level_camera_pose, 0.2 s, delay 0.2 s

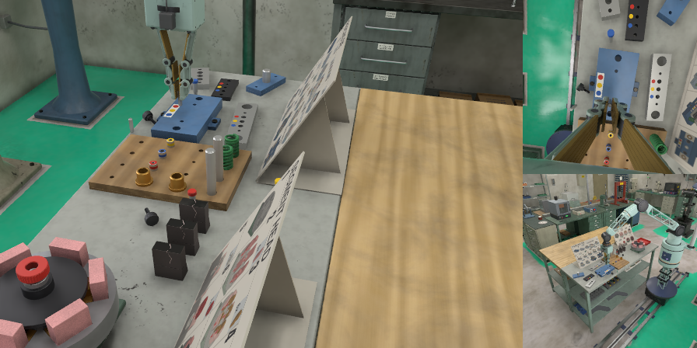R -193 555 1198, -1 100 -2, 97 1 -23, 8. Base. Camera 1515, 1 56 83, 100 -2 0
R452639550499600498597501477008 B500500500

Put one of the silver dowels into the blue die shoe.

R458643568500600500597500477000
